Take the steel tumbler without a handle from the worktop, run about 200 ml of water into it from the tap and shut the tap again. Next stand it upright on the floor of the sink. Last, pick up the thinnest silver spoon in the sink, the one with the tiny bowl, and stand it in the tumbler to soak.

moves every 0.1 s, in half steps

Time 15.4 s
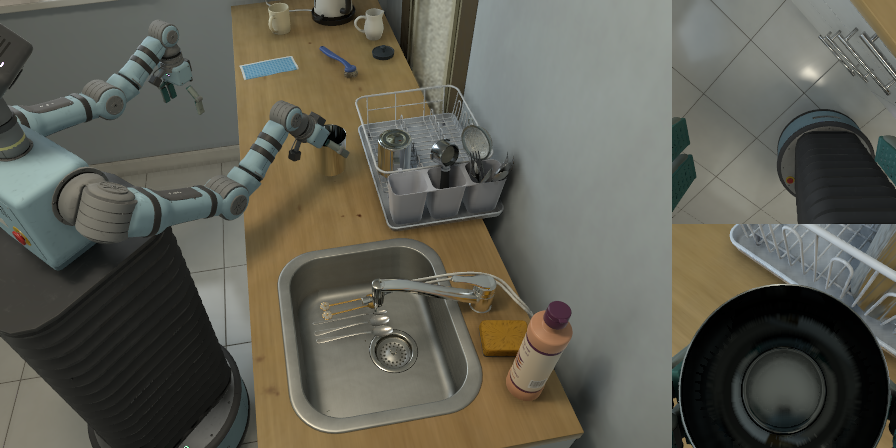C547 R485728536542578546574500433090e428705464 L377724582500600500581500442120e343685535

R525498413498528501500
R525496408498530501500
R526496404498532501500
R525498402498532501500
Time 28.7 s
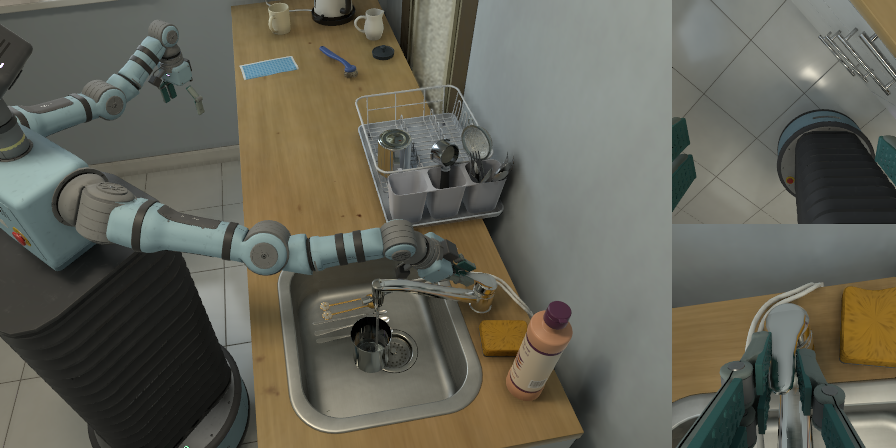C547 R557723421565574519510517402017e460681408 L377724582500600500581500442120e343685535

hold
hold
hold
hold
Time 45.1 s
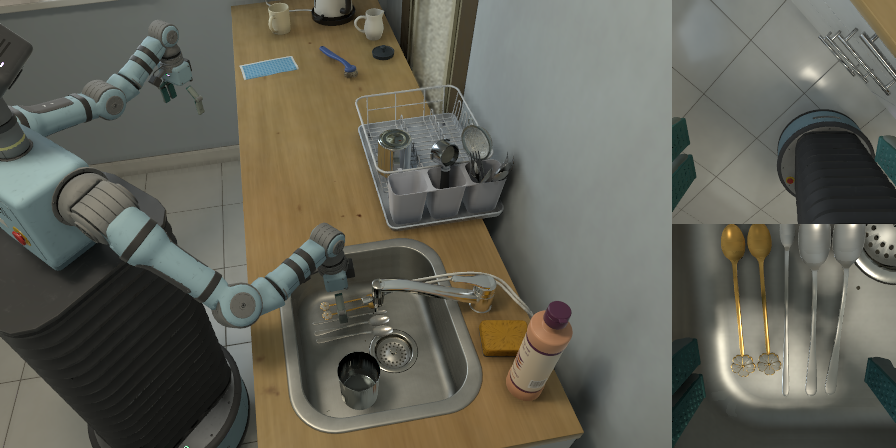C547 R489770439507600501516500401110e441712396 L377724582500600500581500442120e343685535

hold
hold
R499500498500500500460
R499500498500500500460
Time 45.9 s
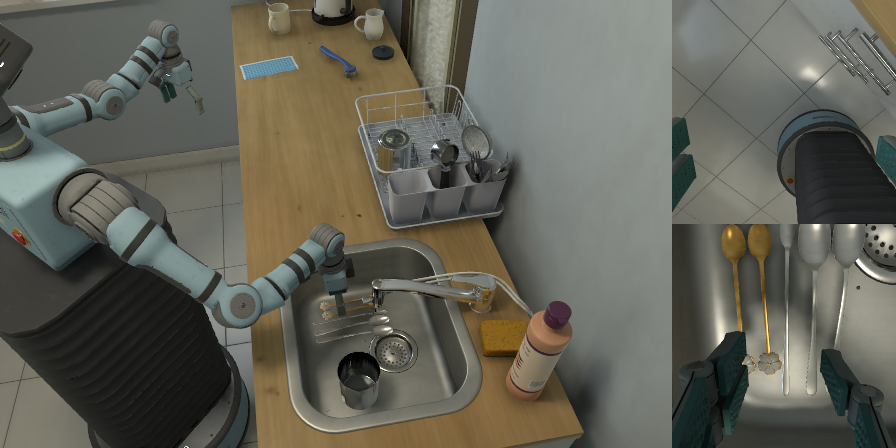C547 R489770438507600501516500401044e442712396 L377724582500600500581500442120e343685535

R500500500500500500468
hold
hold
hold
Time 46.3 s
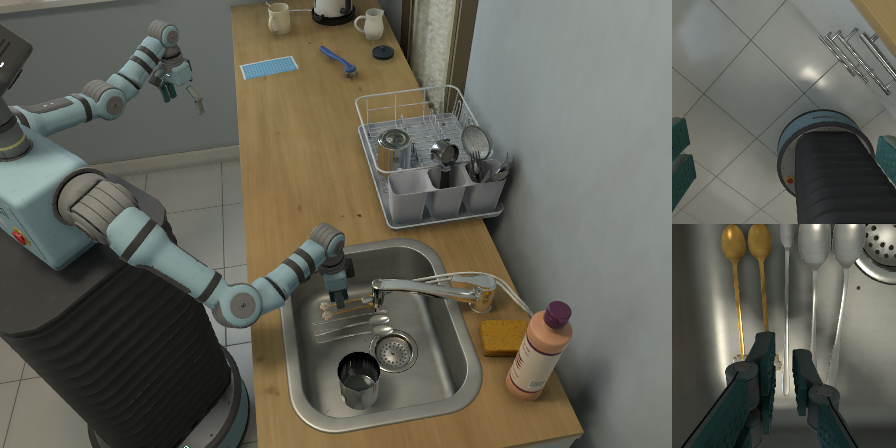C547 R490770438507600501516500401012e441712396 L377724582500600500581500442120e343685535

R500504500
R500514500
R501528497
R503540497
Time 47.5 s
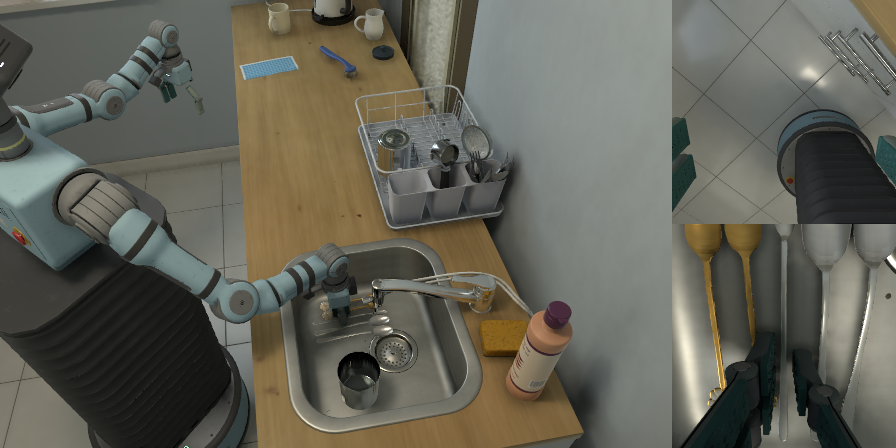C547 R490786438506600502516500401012e438717403 L377724582500600500581500442120e343685535

R500500500
hold
hold
R500502500
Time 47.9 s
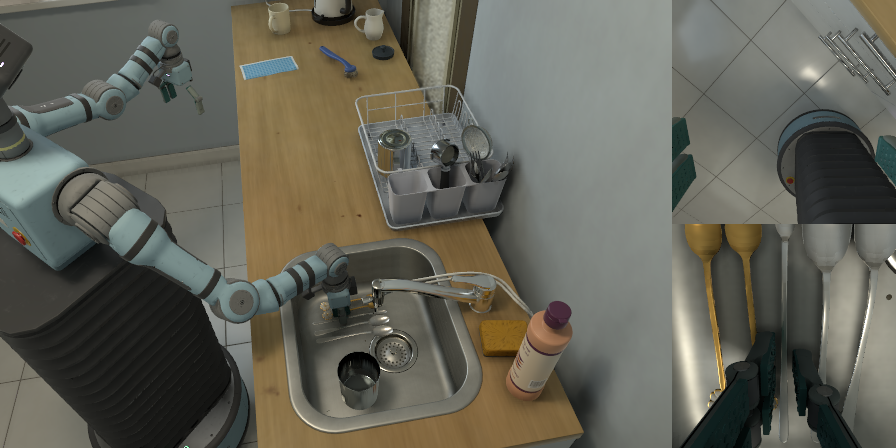C547 R491786438506600502516500401012e438717403 L377724582500600500581500442120e343685535

R500504500
R500506500
R500508500
R500500500
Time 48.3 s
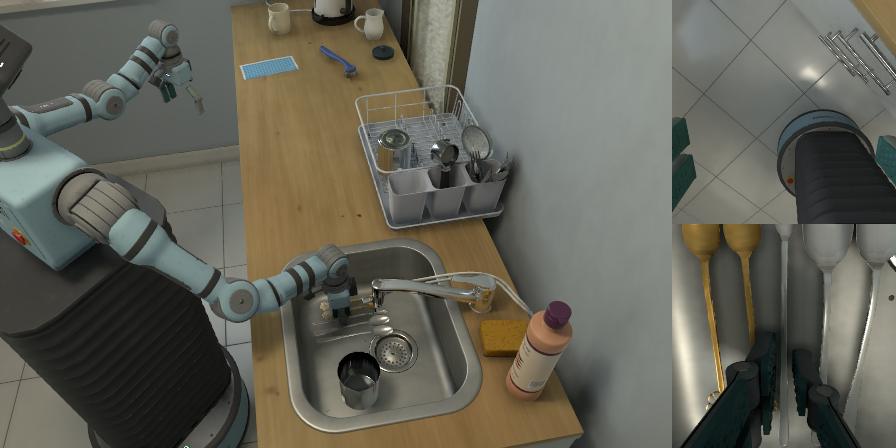C547 R491787438506600502516501401012e438718404 L376724582500600500581500442120e343685535

hold
hold
hold
hold
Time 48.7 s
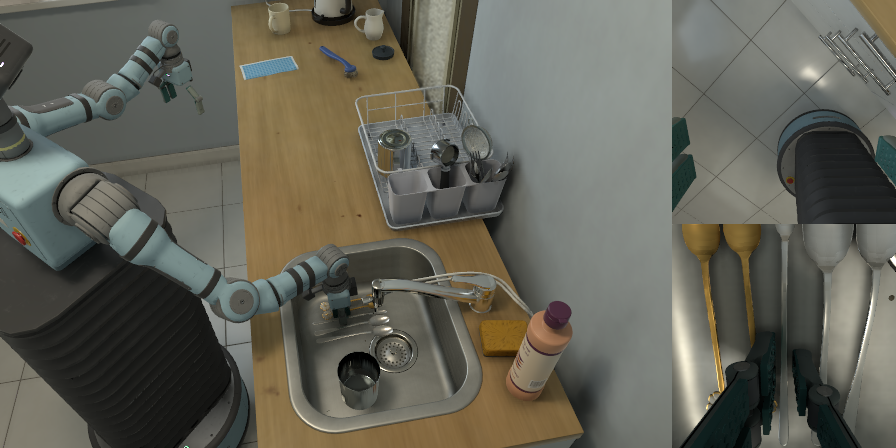C547 R491787438506600502516501401012e438718404 L377724582500600500581500442120e343685535

hold
hold
R500502500
hold
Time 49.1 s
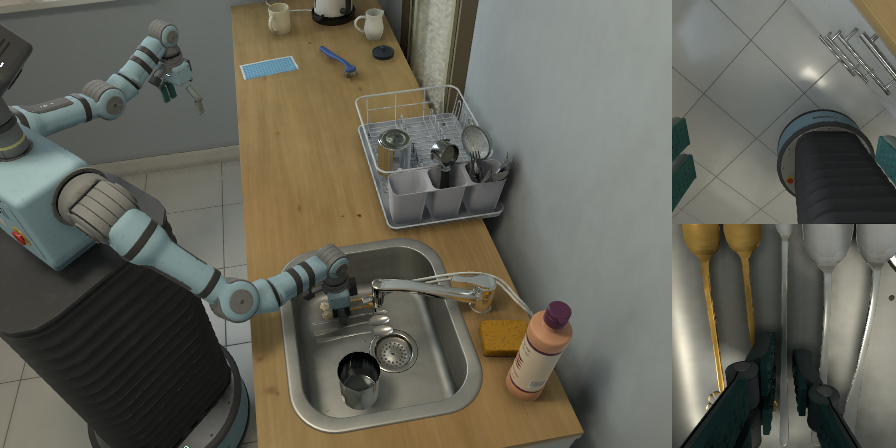C547 R491787438506600502516501401012e438718404 L377724582500600500581500442120e343685535

hold
R500502500500500500488
hold
hold
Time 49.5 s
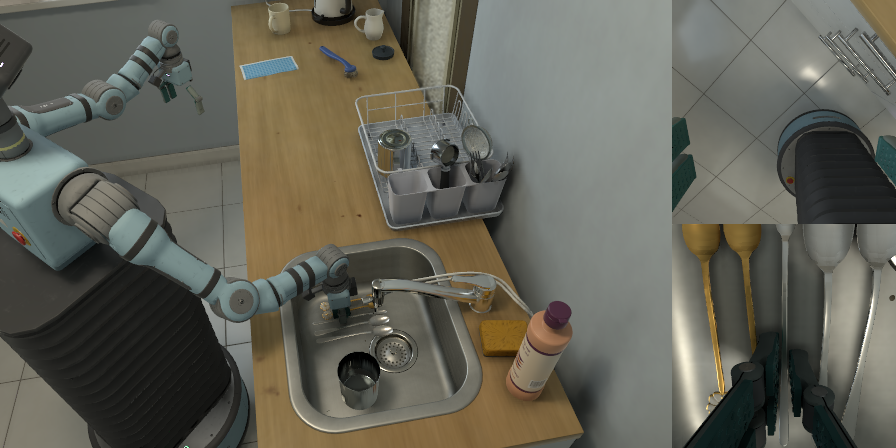C547 R491787438506600502516501401005e438718404 L377724582500600500581500442120e343685535

hold
hold
hold
hold
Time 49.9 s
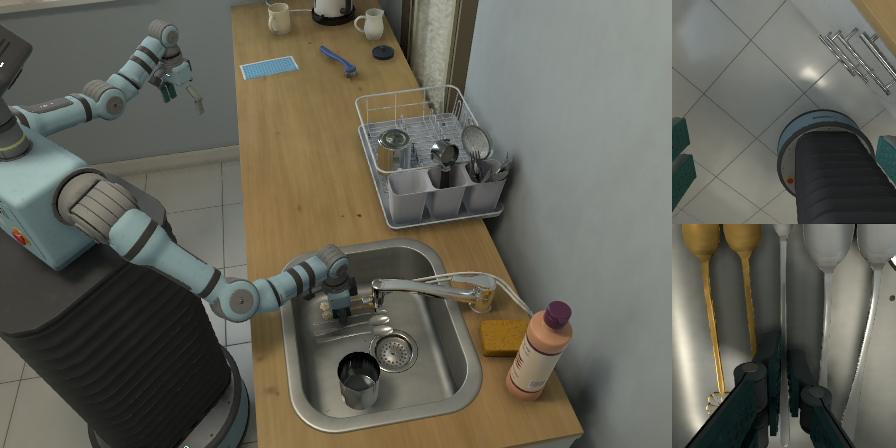C547 R491787438506600502516501401004e438718404 L377724582500600500581500442120e343685535

hold
hold
hold
R499498498
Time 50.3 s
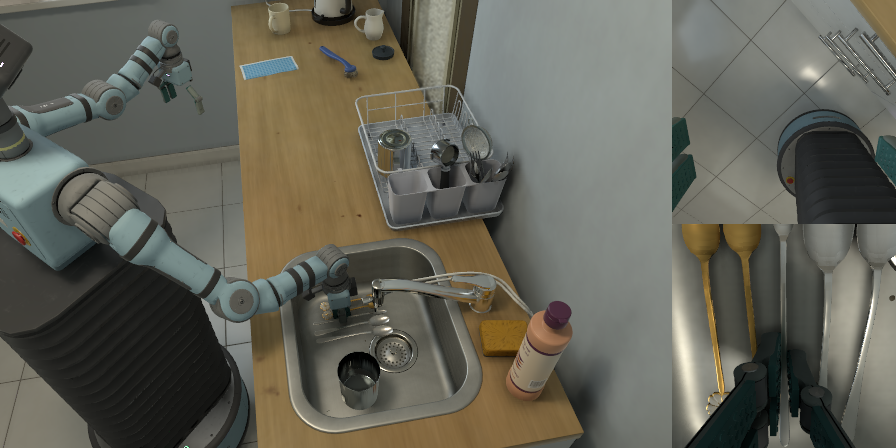C547 R491787438506600502516501401004e438718404 L377724582500600500581500442120e343685535

R499494498
R500488500
R498480501
R498474501
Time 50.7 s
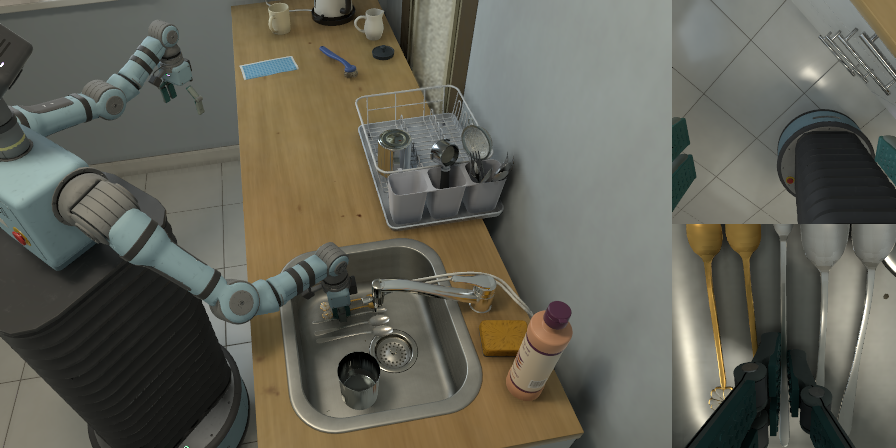C547 R490785438507600502516500401004e438717402 L377724582500600500581500442120e343685535

R497474499
R497478499
R498484501
R500492500
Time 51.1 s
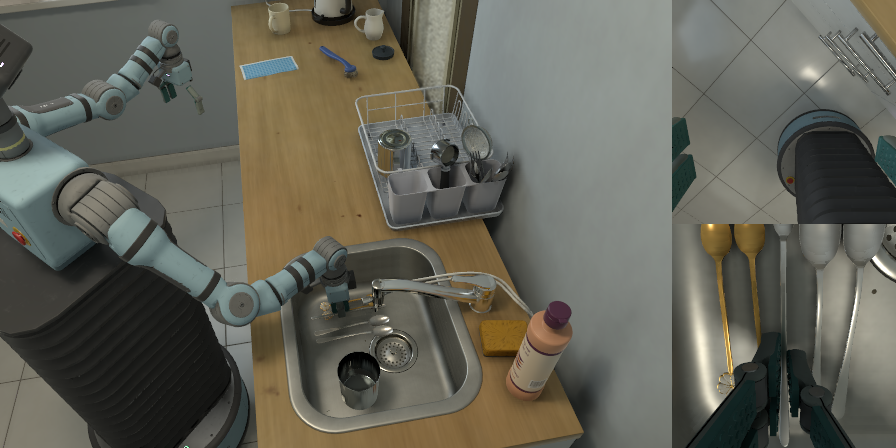C547 R490780438506600502516500401004e439715400 L377724582500600500581500442120e343685535

hold
hold
hold
R500496500 L500496500
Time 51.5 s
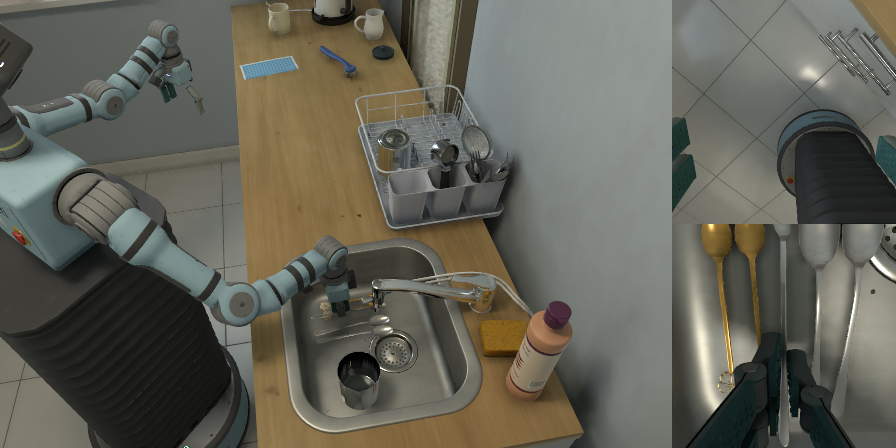C547 R490780438506600502516501401004e439715400 L377724582500600500581500442120e343685535

R500484500e500484500 L500484500e500484500
R500468500e498468501 L500468500e500468500
R499454498e500456500 L500454500e500456500
R497446499e502454495 L497448499e501454502
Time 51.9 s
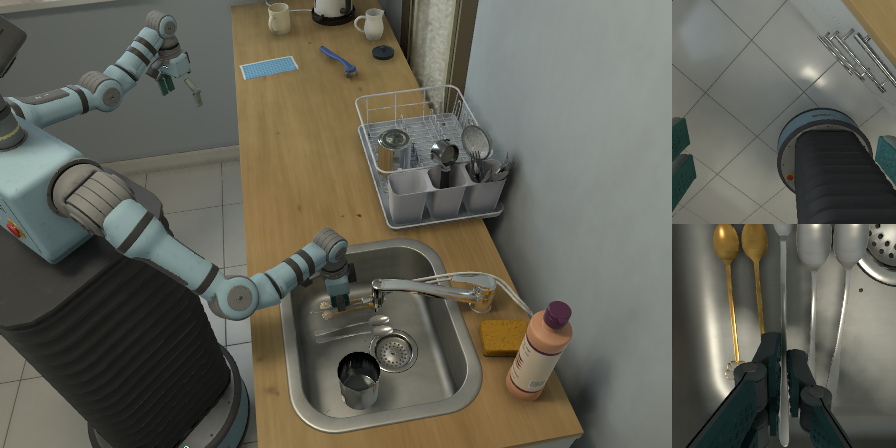C547 R490773438506600501516500401004e440709400 L377718582500600500581500442120e344679536

R498450501e501456497 L497450499e500456500
R498460501e499460503 L500458500e500458500
R500462500e499460503 L500462500e500458500
R500460500e498458501 L500460500e500458500
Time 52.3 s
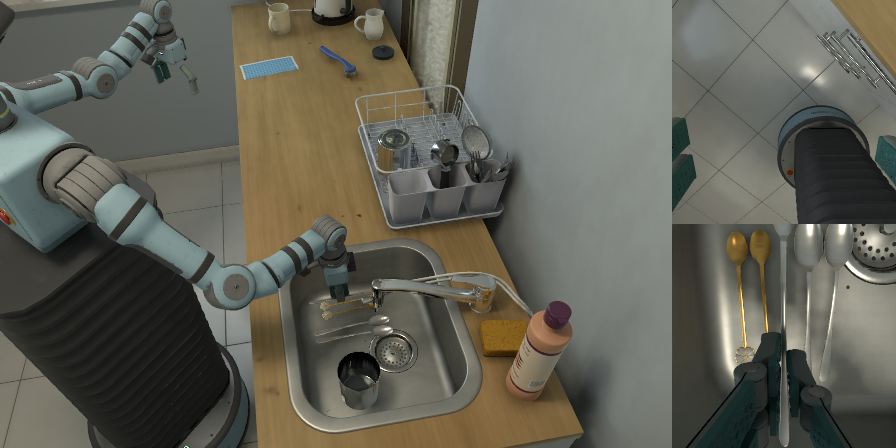C547 R490762438506600502516500401004e440700399 L377706582500600500581500442120e344669536

R500462500e499460503 L500462500e500460500
R500470500e496464506 L500470500e499464498
R497486499e496480506 L500488500e499482498
hold
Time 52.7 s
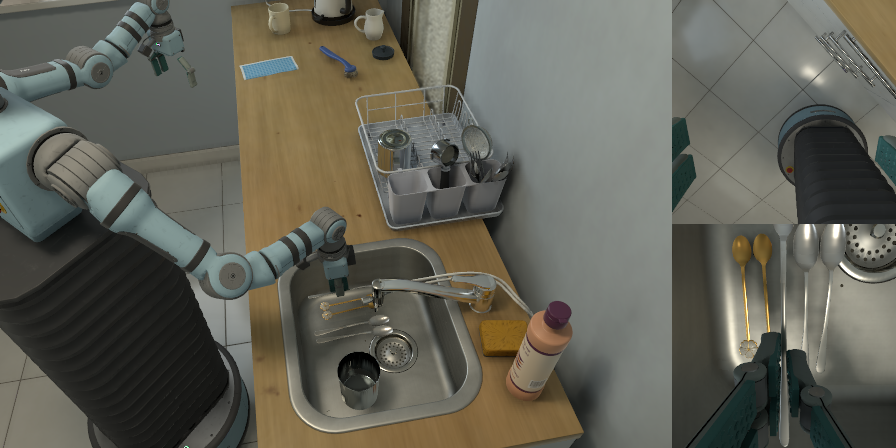C547 R490757438506600501516500401004e439692400 L377701582500600500581500442120e343662535

R500502500
L500498500
hold
hold
R500494496497496499500
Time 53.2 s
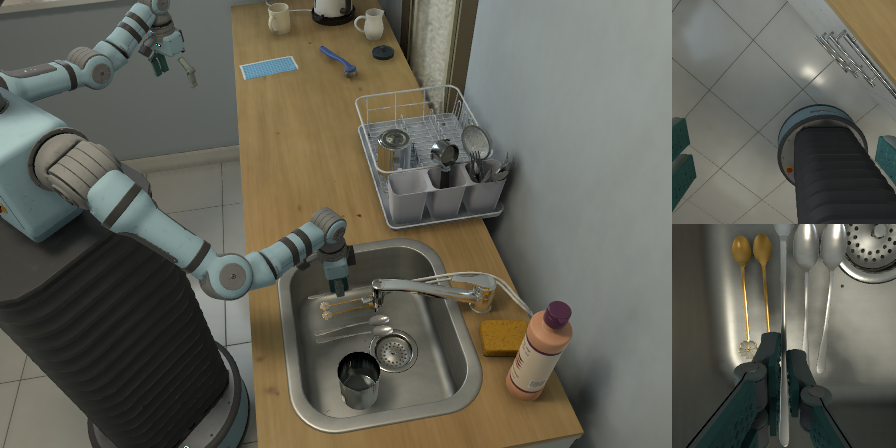C547 R490757438506600502516500401004e439693400 L377701582500600500581500442120e343662535

R500492489494490501500
R498488481490482502500
R499484472486474502500
R498478461479466503500
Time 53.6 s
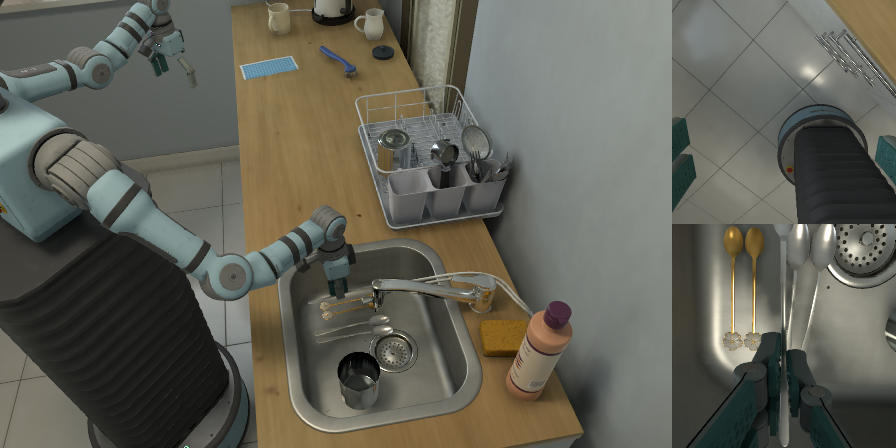C547 R490755434506600495529494405004e440692399 L377701582500600500581500442120e343662535

R496474451475458502500
R496470447471454504500
R498470446469452505500
R499470444469450505500
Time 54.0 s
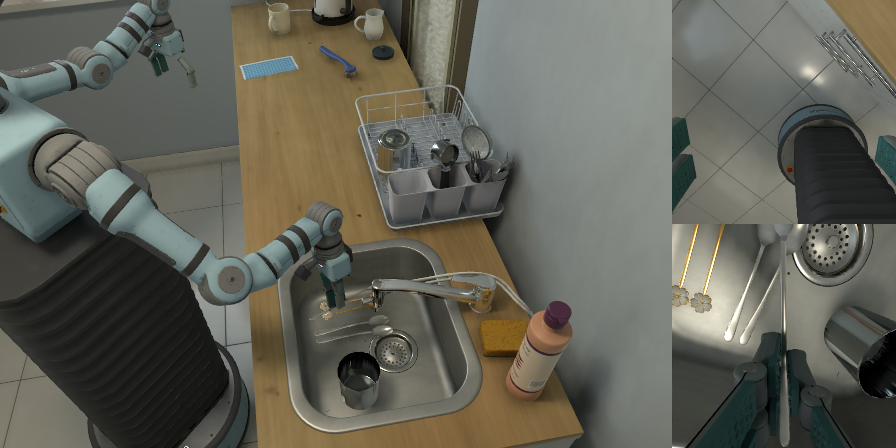C547 R490749423509597478559477423004e440689394 L377701582500600500581500442120e343662535

R498470446470450507500
R501470447467450505500
R505470447467452505500
R508472448467452505500
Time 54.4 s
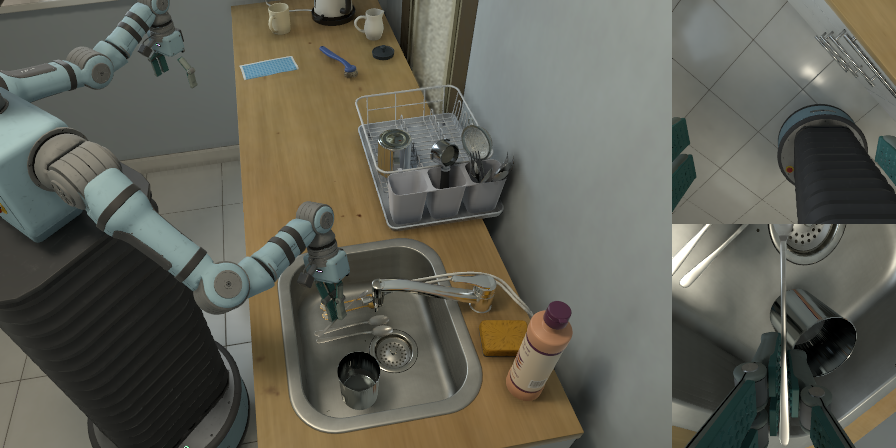C547 R490742411517591461584466457004e440686388 L377701582500600500581500442120e343662535

R511472451467452505500
R515474454469452505500
R520474456467452505500
R523476457467452505500
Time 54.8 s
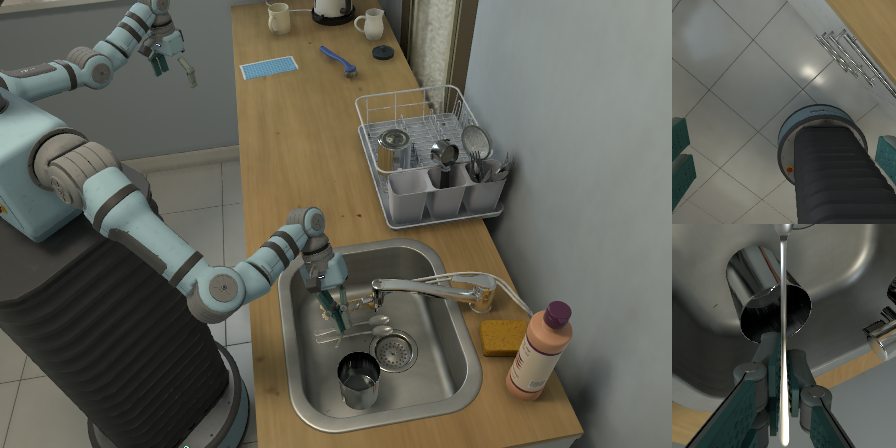C547 R493737401531581450593464499004e440682382 L377701582500600500581500442120e343662535

R525476458467452505500
R527478462467452505500
R528480464467454505500
R529484466466454506500
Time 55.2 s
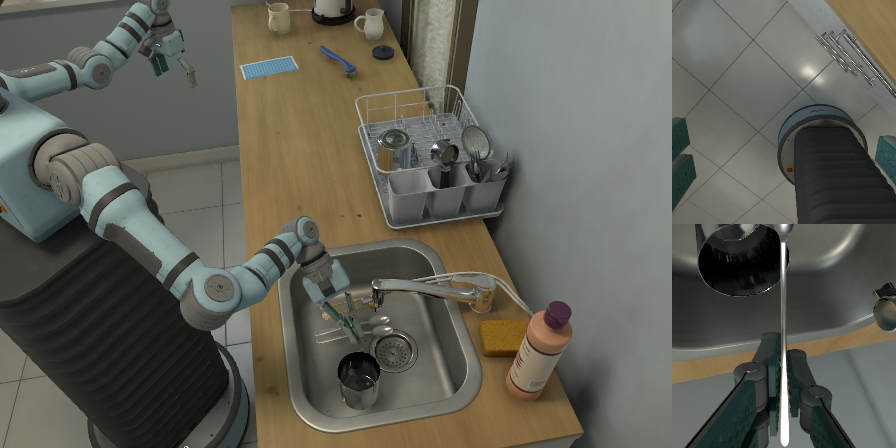C547 R500732392547569445587473541004e440676376 L377701582500600500581500442120e343662535

R529486466467456505500
R528490468469458505500
R525494472469460505500
R521496478476468504500
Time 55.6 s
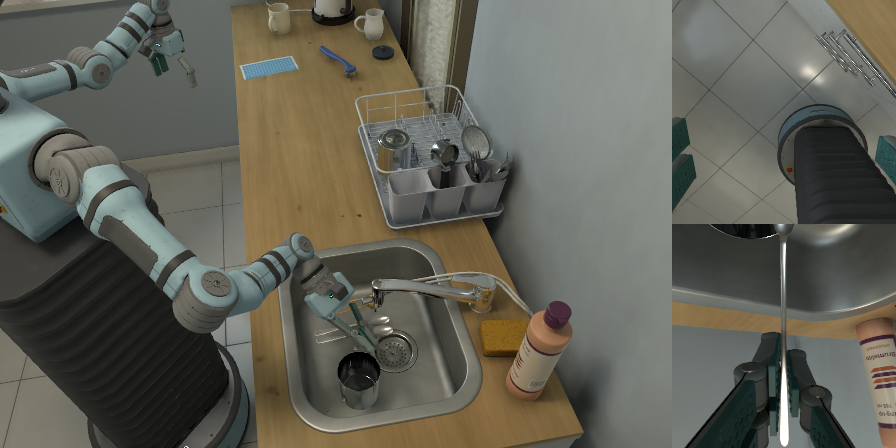C547 R506730385562558448569490571004e440669371 L377701582500600500581500442120e343662535

R516498482482474504500
R510500487487482501500
R506500493492490501500
R501498497496496502500
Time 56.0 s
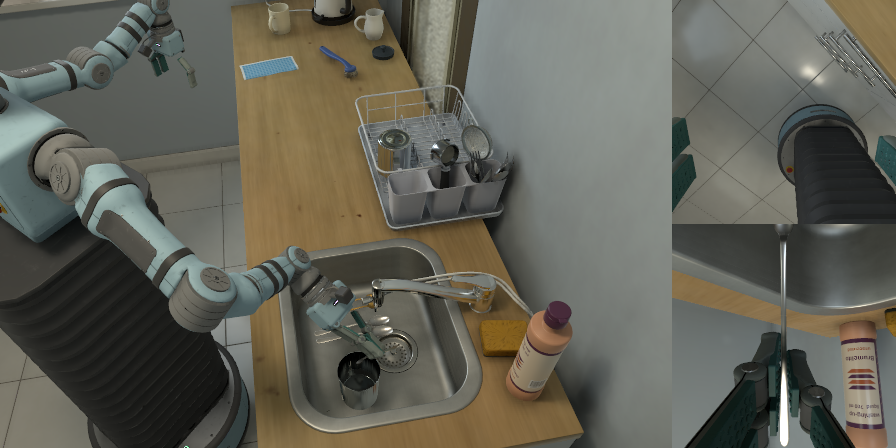C547 R508730382568554451558500581004e440665370 L377701582500600500581500442120e343662535

hold
R500500500
hold
hold
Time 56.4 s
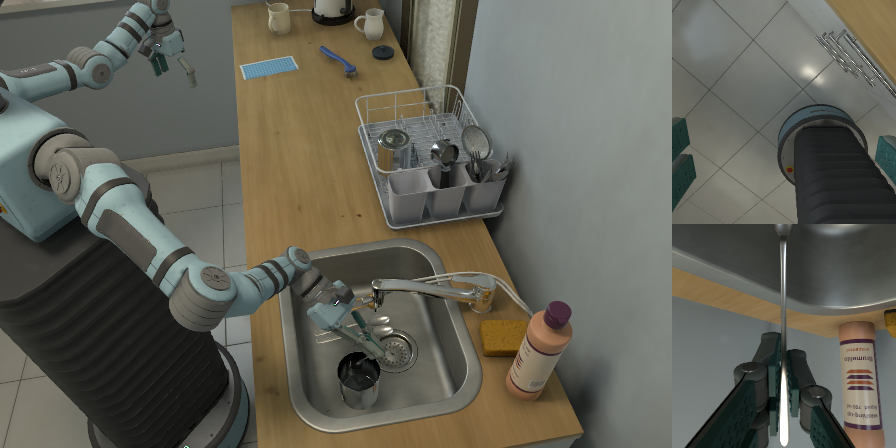C547 R509730382569554451558500582004e441665370 L377701582500600500581500442120e343662535

R498506501
R496516502
R495532502
R491546504499500498500
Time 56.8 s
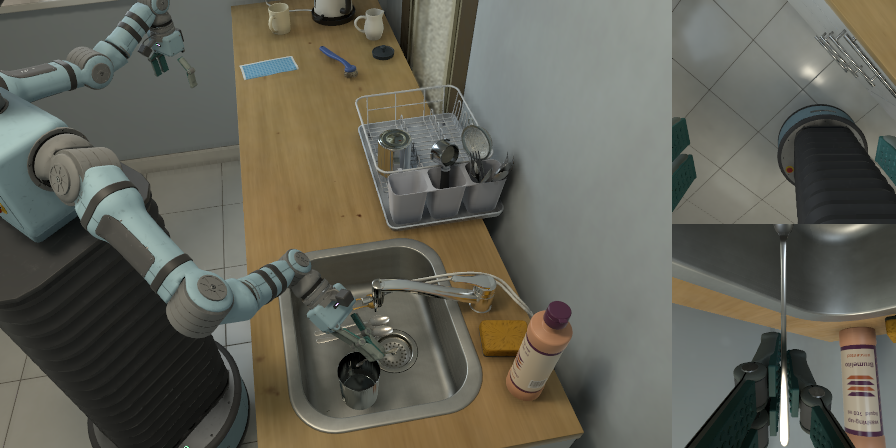C547 R508733382568554451558500581004e437672370 L377701582500600500581500442120e343662535

R488556507
R488560507
R488564507
R486562508
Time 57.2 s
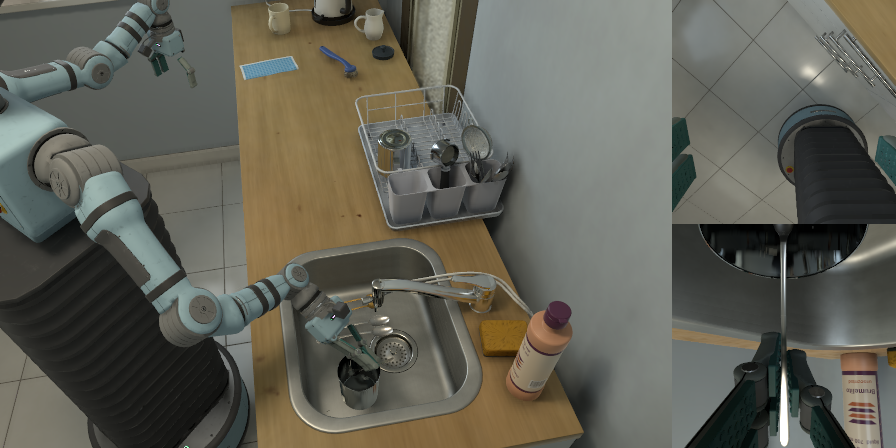C547 R506747384569553450558500581004e428688375 L377701582500600500581500442120e343662535

R486558508
R488552507
R491540504
R493530503
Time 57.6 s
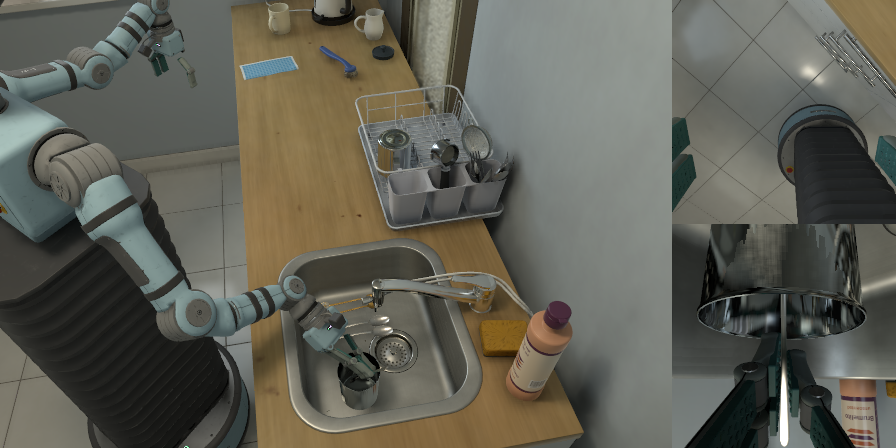C547 R504758385569553451558500581004e423697382 L377701582500600500581500442120e343662535

R495522502
R495518502
R496512502
R498508501
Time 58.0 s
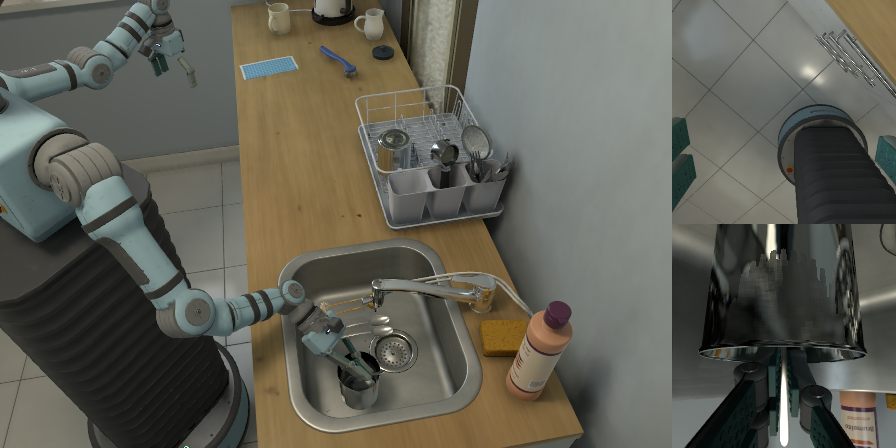C547 R503762386569553451558500581004e422699385 L377701582500600500581500442120e343662535

hold
hold
R500498500500500500510
hold
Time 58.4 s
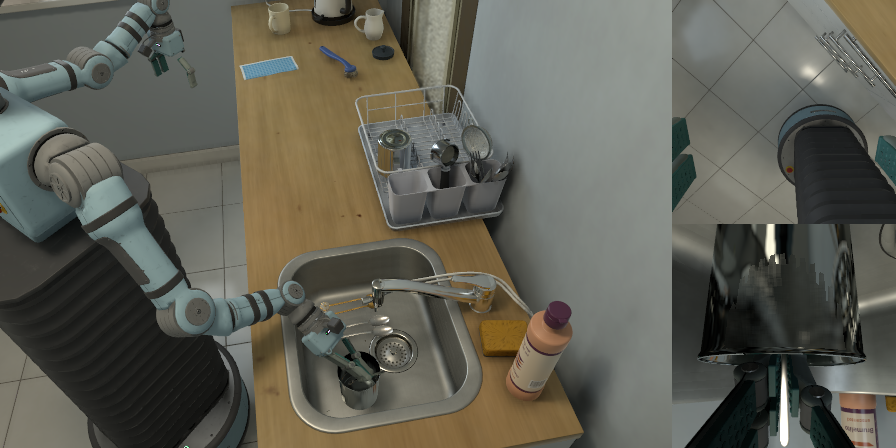C547 R503763386569553451558500581004e422700385 L377701582500600500581500442120e343662535

R500500500
hold
hold
hold
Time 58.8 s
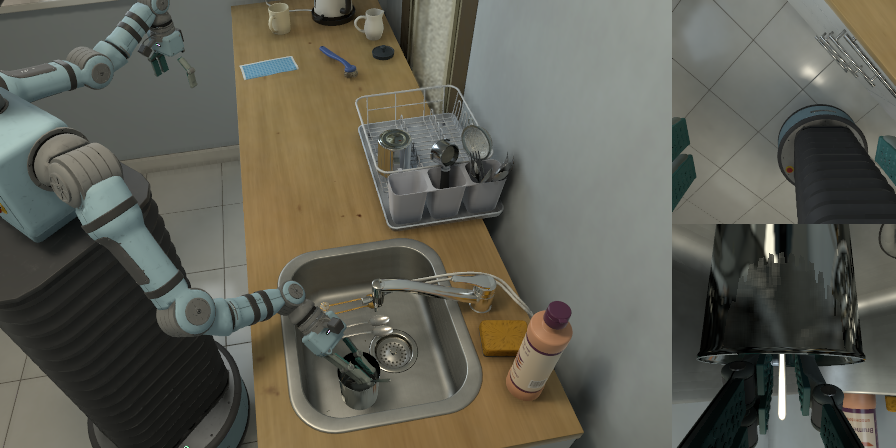C547 R503763386569553451558500581016e422700385 L377701582500600500581500442120e343662535

hold
R495494502
R490488507
R485480511501500502500
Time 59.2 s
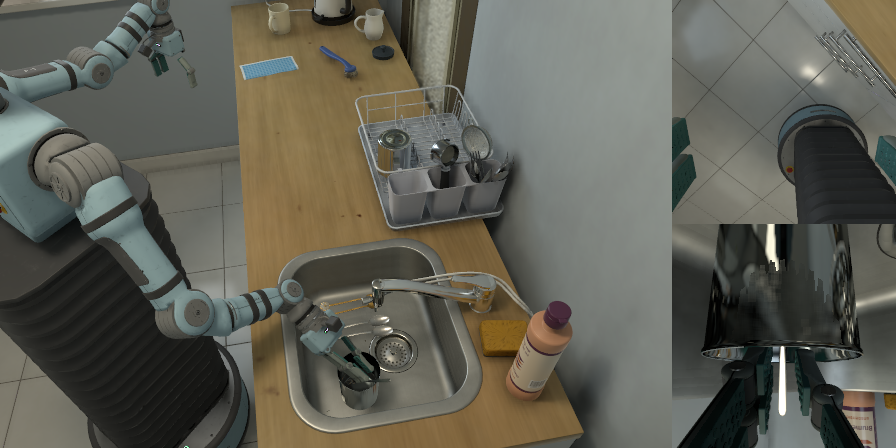C547 R502762387569554451558500581016e421699384 L377701582500600500581500442120e343662535

R481472512
R478464514
R475458518
R482462514
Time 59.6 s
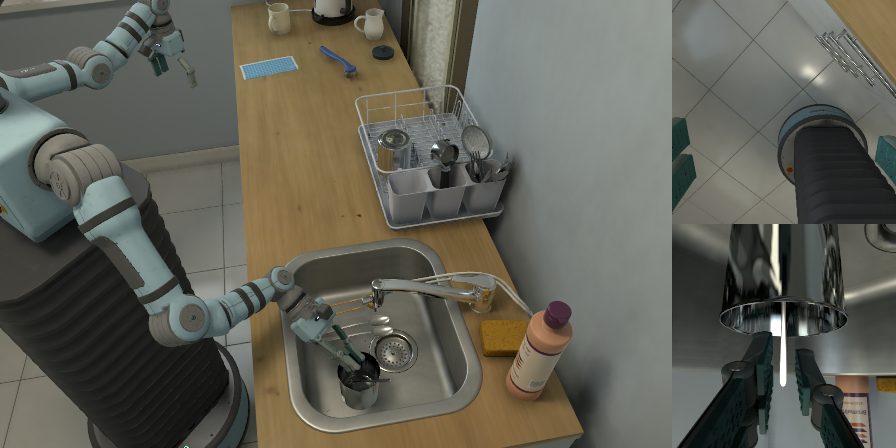C547 R497754390568554452558500582016e421696378 L377701582500600500581500442120e343662535

R486474508500502500500
R493486505
R498496501
hold
